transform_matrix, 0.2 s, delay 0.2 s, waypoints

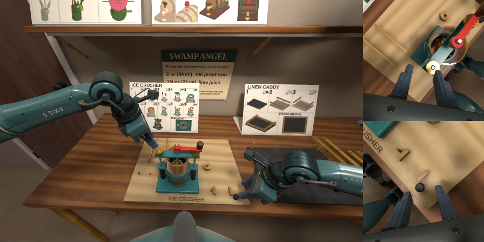R 341 -217 75, 17 30 -94, 86 -51 0, 40. L 418 106 238, 16 -31 -94, -89 -46 0, 35. Base. Camera 116 2 551, 80 2 -61, 2 -100 0
right matrix: 0.480 0.860 0.174 0.341 0.807 -0.510 0.298 -0.217 0.345 -0.002 -0.938 0.075; gripper: 0.040
left matrix: 0.430 -0.888 0.163 0.418 -0.833 -0.460 -0.308 0.106 0.348 -0.003 -0.937 0.238; gripper: 0.035
base: 0.000 0.000 0.000

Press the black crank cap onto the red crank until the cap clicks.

right matrix: 0.489 0.854 0.177 0.331 0.804 -0.520 0.287 -0.214 0.338 0.002 -0.941 0.061
left matrix: 0.654 -0.718 0.238 0.427 -0.675 -0.696 -0.245 0.167 0.342 -0.001 -0.940 0.218
base: 0.000 0.000 -0.001
